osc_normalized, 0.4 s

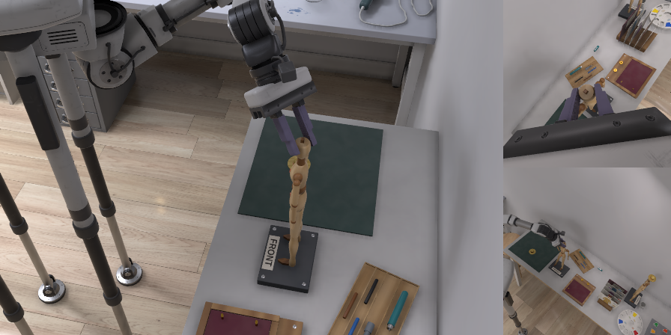R 571 -402 371, 27 -58 -77, -91 -41 -1, 28. Base. Camera 342 -1086 1098, 14 66 -74, 98 -21 -1

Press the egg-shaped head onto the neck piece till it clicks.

[0.004, -0.002, -0.029, 0.000, 0.000, 0.000, 1.00, 0.000, 0.000, 0.000]
